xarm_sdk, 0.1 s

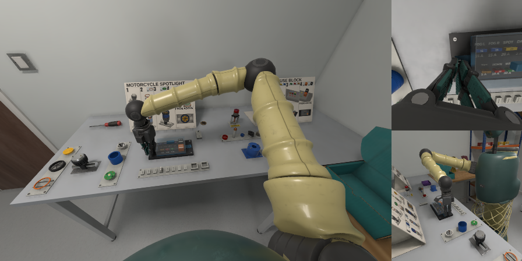R 642 33 35, 0 -1 -100, -54 -84 0, 8. Base. Head -20 39. Camera 131 -30 534, 73 -27 -63, -34 -94 0
arm.set_servo_cartesian([641.5, 32.7, 34.5, 179.8, -0.3, -32.8])
arm.set_gripper_position(62)
base.move(0.0, 0.0, 0.0)
head.move(-20.0, 39.0)

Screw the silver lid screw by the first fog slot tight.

arm.set_servo_cartesian([648.2, 38.6, 33.3, 180.3, -0.1, -57.8])
arm.set_gripper_position(0)
